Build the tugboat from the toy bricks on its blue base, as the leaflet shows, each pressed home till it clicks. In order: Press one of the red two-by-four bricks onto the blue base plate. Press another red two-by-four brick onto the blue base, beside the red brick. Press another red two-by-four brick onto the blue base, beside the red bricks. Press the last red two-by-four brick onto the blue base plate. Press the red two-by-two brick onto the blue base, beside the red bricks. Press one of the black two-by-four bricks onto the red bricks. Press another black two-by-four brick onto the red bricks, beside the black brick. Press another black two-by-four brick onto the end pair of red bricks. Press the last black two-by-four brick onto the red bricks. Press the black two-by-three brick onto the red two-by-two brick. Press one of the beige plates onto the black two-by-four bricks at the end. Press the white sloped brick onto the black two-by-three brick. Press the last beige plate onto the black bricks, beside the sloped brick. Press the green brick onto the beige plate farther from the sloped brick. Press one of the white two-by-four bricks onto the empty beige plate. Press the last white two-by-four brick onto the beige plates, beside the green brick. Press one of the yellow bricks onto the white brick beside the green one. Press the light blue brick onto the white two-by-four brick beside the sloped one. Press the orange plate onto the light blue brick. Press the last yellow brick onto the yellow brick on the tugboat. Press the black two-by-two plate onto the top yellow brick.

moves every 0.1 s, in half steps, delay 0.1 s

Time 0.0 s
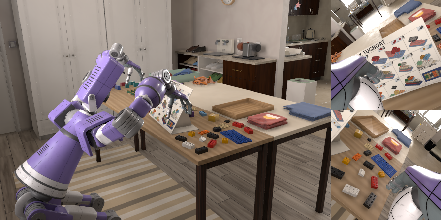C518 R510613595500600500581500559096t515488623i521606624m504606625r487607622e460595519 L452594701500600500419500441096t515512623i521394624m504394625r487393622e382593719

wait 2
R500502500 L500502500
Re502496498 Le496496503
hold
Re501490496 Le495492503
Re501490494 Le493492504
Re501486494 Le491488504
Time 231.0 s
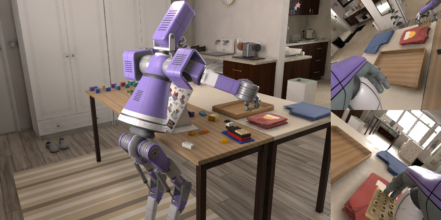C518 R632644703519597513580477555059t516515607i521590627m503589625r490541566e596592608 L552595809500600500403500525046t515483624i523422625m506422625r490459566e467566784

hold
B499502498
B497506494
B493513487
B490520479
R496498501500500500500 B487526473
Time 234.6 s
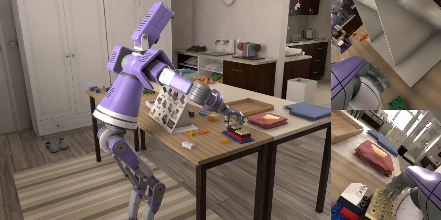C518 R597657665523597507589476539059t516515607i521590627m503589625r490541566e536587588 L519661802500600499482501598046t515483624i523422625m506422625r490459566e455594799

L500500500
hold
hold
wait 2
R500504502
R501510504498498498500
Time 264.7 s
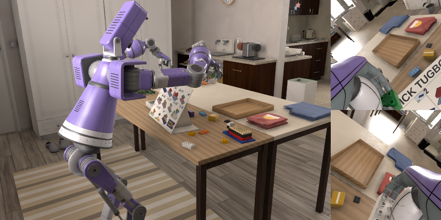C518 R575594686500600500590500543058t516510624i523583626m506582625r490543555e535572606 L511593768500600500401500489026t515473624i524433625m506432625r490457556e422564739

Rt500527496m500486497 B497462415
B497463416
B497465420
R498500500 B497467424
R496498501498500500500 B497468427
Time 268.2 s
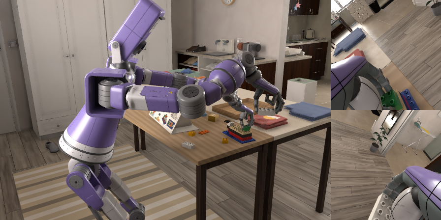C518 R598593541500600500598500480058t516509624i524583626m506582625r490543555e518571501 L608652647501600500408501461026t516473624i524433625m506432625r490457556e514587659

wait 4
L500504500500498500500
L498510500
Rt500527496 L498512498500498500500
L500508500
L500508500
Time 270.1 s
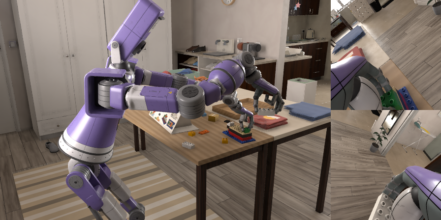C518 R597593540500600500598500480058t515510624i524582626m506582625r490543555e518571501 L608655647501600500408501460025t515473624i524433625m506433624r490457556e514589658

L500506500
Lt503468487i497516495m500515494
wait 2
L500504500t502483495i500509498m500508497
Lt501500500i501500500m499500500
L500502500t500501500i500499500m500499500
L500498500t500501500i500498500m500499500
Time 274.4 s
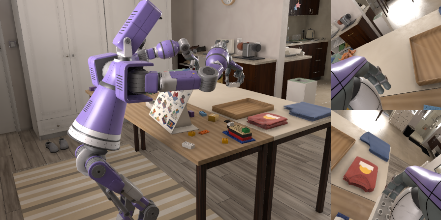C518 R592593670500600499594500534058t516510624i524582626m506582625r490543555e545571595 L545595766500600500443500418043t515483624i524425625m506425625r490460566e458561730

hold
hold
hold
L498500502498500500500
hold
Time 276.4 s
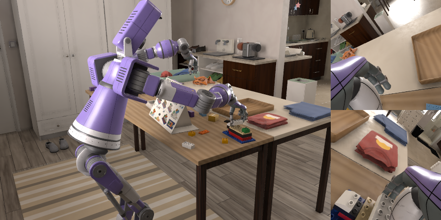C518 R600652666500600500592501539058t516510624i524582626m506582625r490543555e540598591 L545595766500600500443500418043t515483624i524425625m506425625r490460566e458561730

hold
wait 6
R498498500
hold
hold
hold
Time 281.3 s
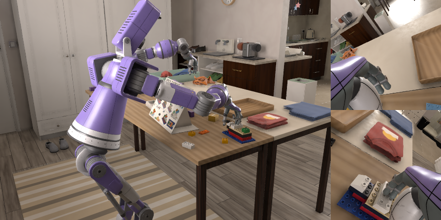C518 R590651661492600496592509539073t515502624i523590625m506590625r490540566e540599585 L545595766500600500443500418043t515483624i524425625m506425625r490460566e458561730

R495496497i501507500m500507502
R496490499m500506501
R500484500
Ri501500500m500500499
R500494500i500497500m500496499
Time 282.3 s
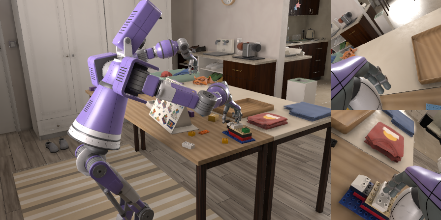C518 R588647661489599495591512540078t515500624i524593625m506594625r490540566e541597583 L545595766500600500443500418043t515483624i524425625m506425625r490460566e458561730

R454486477502472502500e503494446
R443496473502454502500e498498433
R439504470502446502500
R437508470503444504500
R437508472503442504500
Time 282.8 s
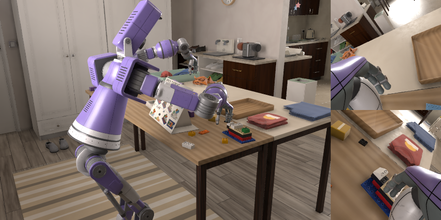C518 R574646654490599493569512572079t515500624i524593625m506594625r490540566e540596567 L545595766500600500443500418043t515483624i524425625m506425625r490460566e458561730

R437510470503442504500
R437508470505442503500
R437508470505442503500
R437508470504442501500
R437510470504440501500
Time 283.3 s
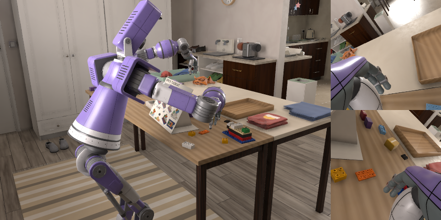C518 R557648646494599492523509597079t515500624i524593625m506594625r490540566e537596554 L545595766500600500443500418043t515483624i524425625m506425625r490460566e458561730

R437510470507440503500
R436510468507442503500
R437508470506444501500e491492477
R437508470506442501500
R439510470506442501500
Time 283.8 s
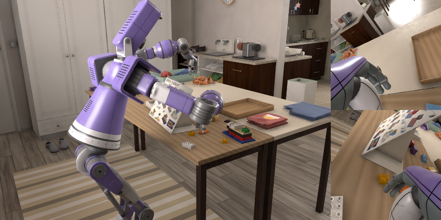C518 R540650638497600495471504596079t515500624i524593625m506594625r490540566e534595547 L545595766500600500443500418043t515483624i524425625m506425625r490460566e458561730

R439516470506442499500
R441522471506442499500
R446530474506446499500
R461542481504462501500
R480546490502480500500
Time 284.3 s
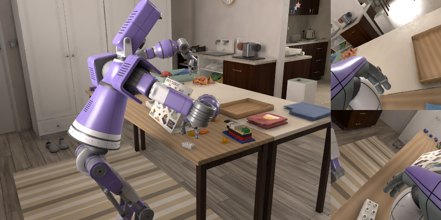C518 R526657631500600500430500572079t515500624i524593625m506594625r490540566e532598545 L545595766500600500443500418043t515483624i524425625m506425625r490460566e458561730

R493532495500492500500
R498512498
hold
hold
R500514502
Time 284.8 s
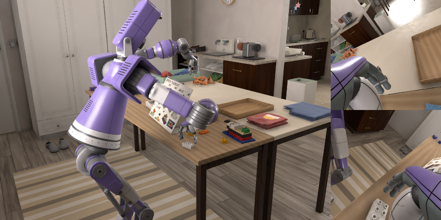C518 R525661631500600500428500569079t515500624i524593625m506594625r490540566e531600546 L545595766500600500443500418043t515483624i524425625m506425625r490460566e458561730

R500528502
R500532500
R500528500
R500518500
hold
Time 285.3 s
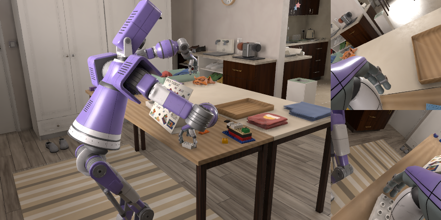C518 R525668631500600500428500569079t515500624i524593625m506594625r490540566e530602547 L545595766500600500443500418043t515483624i524425625m506425625r490460566e458561730

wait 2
Rt500506500i500494500m500495500
Rt500511500i500488500m500489500
Rt500512500i500487500m500488500
Rt500503500i500498500m500499500
Rt501515499i499494500m500495499r500500498
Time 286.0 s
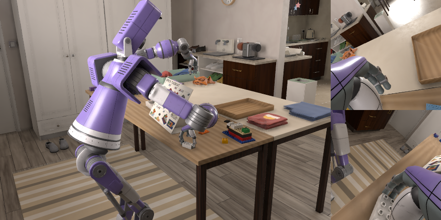C518 R525668631500600500428500569061t515508624i524583625m506584626r490540566e530602547 L545595766500600500443500418043t515483624i524425625m506425625r490460566e458561730

Rt502530495i499487499m500488497r500500497
Rt503538492i498480498m500482496r500500497
Rr500500497
R500490500t503538491i498477497m499479496r500500497
R500468500t503536492i499478497m499481496r500500497
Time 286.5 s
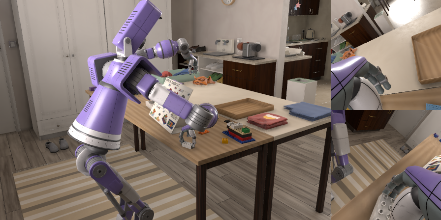C518 R525668631500600500428500569058t515511624i524584625m506584625r490540562e530602547 L545595766500600500443500418043t515483624i524425625m506425625r490460566e458561730

R509444502500510500500t502534492i499481497m500483496r500500497e510472490
R522430508500526500500t502531494i499483498m500486497r500501497e509464484
R542430516500542500500t502528495i499485498m500487497r500501497
R562446522500552500500t502525496i499487499m499489498
R573464526500558502500t502523497r500501499
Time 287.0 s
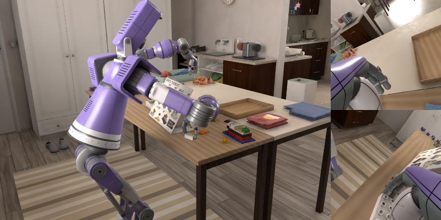C518 R532652633500600500445500583058t515510624i524583625m506583625r490541557e532595544 L545595766500600500443500418043t515483624i524425625m506425625r490460566e458561730

R581478528500562500500t502522497i499488499m500490498r500501499
R584486532500562500500r500501499
R584488532502560500500t502523497r500501499
R584490530502560498500t502527496i498486498m499488498
R584490530500560498500t502529495i498485498m499487497e514498528
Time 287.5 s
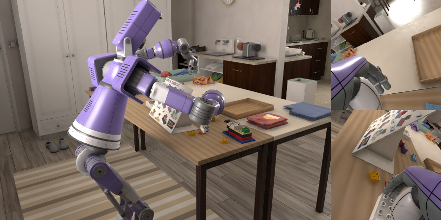C518 R553647641499600500497500600058t515510624i524583626m507583625r490543556e534595547 L545595766500600500443500418043t515483624i524425625m506425625r490460566e458561730

R586490531500562498500t502530495i499484498
R586490531500562498500
R586492531500562498500
R584492530500560498500t502529495
R586490531500562498500
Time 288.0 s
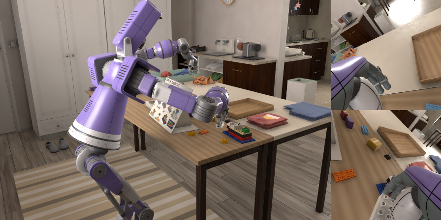C518 R576645649499600500551500586058t515510624i524583625m506583625r490543556e538596559 L545595766500600500443500418043t515483624i524425625m506425625r490460566e458561730

R584490532500562498500
R584494532500560498500
R586502531500560498500e512496587
R573514528499548496500
R549530519497528496500
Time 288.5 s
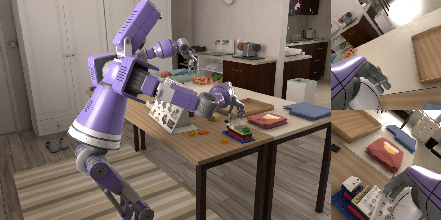C518 R598643657499600501588500547058t515510624i524583625m506583625r490543556e541596580 L545595766500600500443500418043t515483624i524425625m506425625r490460566e458561730

R524532509498510498500
R509518502
R502506500500500498500
hold
hold
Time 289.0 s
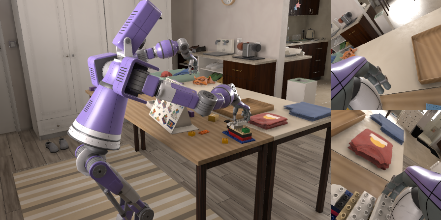C518 R603648658500600500592500540058t515510624i524583625m506583625r490543556e541597584 L545595766500600500443500418043t515483624i524425625m506425625r490460566e458561730

Rt502528495i498485498m500488498
hold
hold
R500502498502502500500
R502504498504502501500
R502506498t501527496
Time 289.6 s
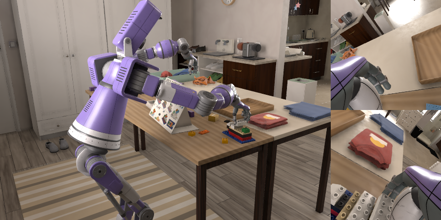C518 R603648658500600501592499539058t515510624i523583625m506583625r490543556e541598583 L545595766500600500443500418043t515483624i524425625m506425625r490460566e458561730

R502508500
R500514500i499486498
R498518500t502526496
R498518502m500489498
R498514502
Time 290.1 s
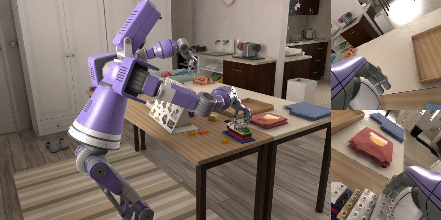C518 R603652658500600502592499539058t515510624i524583625m506583625r490543556e540599584 L545595766500600500443500418043t515483624i524425625m506425625r490460566e458561730

R500512502
R500510500
R500508500
R500506500
R502508500496500509500
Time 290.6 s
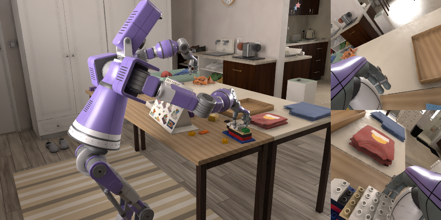C518 R603654659500600502592499539058t515510624i524583625m506583625r490543556e539600585 L545595766500600500443500418043t515483624i524425625m506425625r490460566e458561730

R502512502493500516500
R502514502495500513500
R500516500
R498518498501500494500
R495518497505500487500
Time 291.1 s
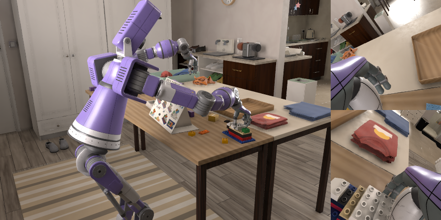C518 R603655659493600500592506539058t515509624i523582625m506582625r490543556e540599588 L545595766500600500443500418043t515483624i524425625m506425625r490460566e458561730

R495514497504500489500
R498508498
R500506498500500500500t502528496
hold
hold
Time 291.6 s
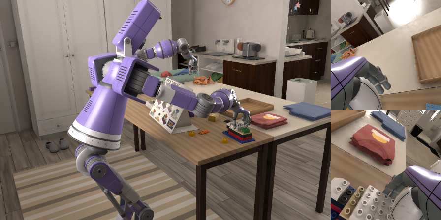C518 R603655659499600502592500539058t515510624i524582625m506583625r490543556e539601585 L545595766500600500443500418043t515483624i524425625m506425625r490460566e458561730

Rt501522497i500489499m500491499
R500504500t500507500i500496500m500497500
R500502500t500499500i500501500m500501500
R500496500t500499500m500501500
R500480498t500498500i500502500m500502500
R498464498500500500500t500498500i500502500m500502500
R487464495499500504500t500495500i500505500m500505500r500499502
R473478489494500509500t500494500i500507500m500507500r500499505e507484484
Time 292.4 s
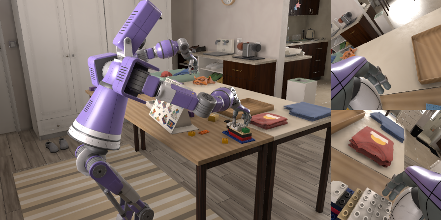C518 R602650658499600502592500539065t515506624i524586625m506586625r490543556e540599583 L545595766500600500443500418043t515483624i524425625m506425625r490460566e458561730

R462490483492498512500m500505500r500497506
R459498480491498514500t500498500r500498506
R468506484492500512500r500499505
R482510491497500507500r500500504
R493518497503500505500
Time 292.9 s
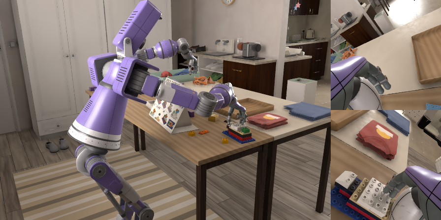C518 R594649654490599496591511539076t515501624i524592625m507592625r490540564e541598579 L545595766500600500443500418043t515483624i524425625m506425625r490460566e458561730

R500522498509502506500
R502528498513502505500
R499538496509500506500m500502501
R498536500492498502500i500503500m500504501
R495532503475498497500i500505500m500505502
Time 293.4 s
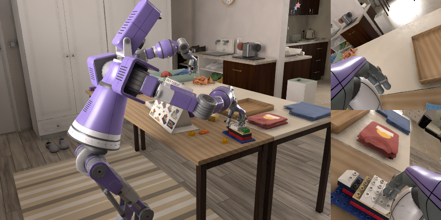C518 R594651654489599505591509540072t515501624i524588625m506588624r490540566e540600577 L544594765500600500443500418043t515483624i524425625m506425625r490460566e458561730

R496522503m500506502
R498512498493500507500i501507500m500507502
R497504495i501508500m501507502
R495496495m501507501
R498490498i501506500m501506501
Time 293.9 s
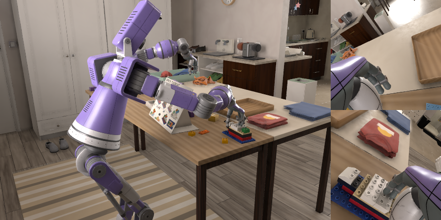C518 R593650654490599496591510539076t515501624i524592626m506592626r490540566e540599579 L545595766500600500443500418043t515483624i524425625m506425625r490460566e458561730

R500486500
R500488502m500499500
Ri500497500m500496499
Ri500496500
R500500500
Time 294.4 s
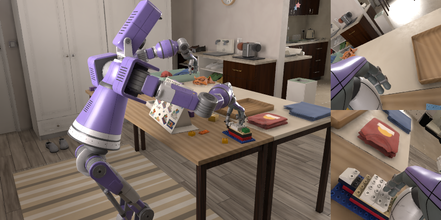C518 R592648654489599495591512539078t515501624i524595626m507594626r490540566e541598579 L545595766500600500443500418043t515483624i524425625m506425625r490460566e458561730

R498498500t500504500m500498500
R488490502500498500500t500509500i500494500m500493500
R473484508t500513500i499488500m500488500
R446488517502494498500t500511500i500489500m500488500e499498486
R423500524504488497500t500504500i500495500m500495500
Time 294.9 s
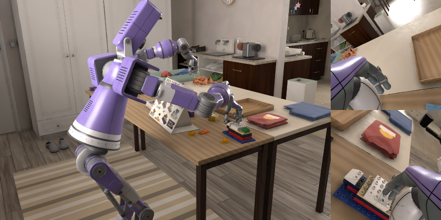C518 R586646656490599496590511541054t515513624i524583626m507582625r490540566e541598577 L545595766500600500443500418043t515483624i524425625m506425625r490460566e458561730

R402510530503482495500t500503500i500495500m500496500
R387516536503480495500t500502500i500498500
R385514538503480495500t501513498i499493499m499493498r500500498
R385516538503480495500t500501500i500499500m500499500r500500501
R381520539503478495500r500500501e487526515
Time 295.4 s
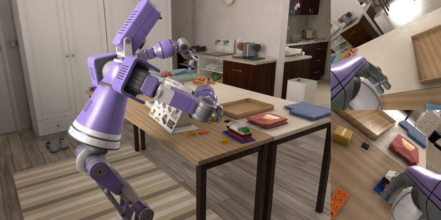C518 R558649665496600498582505556039t515522623i523576625m506575624r490540565e538604576 L545595766500600500443500418043t515483624i524425625m506425625r490460566e458561730

R385522536505478495500i500501500e488526519
R401530533503482495500m500501500
R419540525502484498500
R448546517502490498500
R479544506502496500500
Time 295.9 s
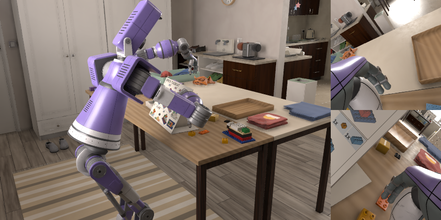C518 R535657672500600500573500568046t515516624i523577625m507577625r490540566e533612581 L545595766500600500443500418043t515483624i524425625m506425625r490460566e458561730

R494530501
hold
hold
hold
R500512500
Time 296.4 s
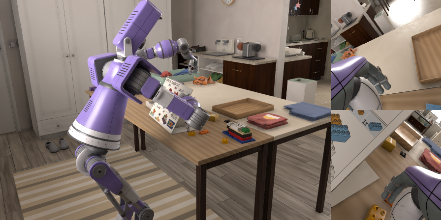C518 R534661673500600501573500569046t515516624i523577625m507577625r490540566e532614581 L545595766500600500443500418043t515483624i524425625m506425625r490460566e458561730

R500526502
R500532500
R500528500
R500516500
hold
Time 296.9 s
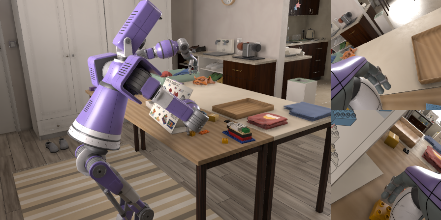C518 R534668673500600500573500569046t515516624i523577625m507577625r490540566e530616581 L545595766500600500443500418043t515483624i524425625m506425625r490460566e458561730

hold
Rt500503500i500498500m500497500
Rt500509500i500492500m500492500
Rt500512500i500489500m500488500
Rt500511500i500489500m500489500
Rt501507499i500497500m500496499r500500499
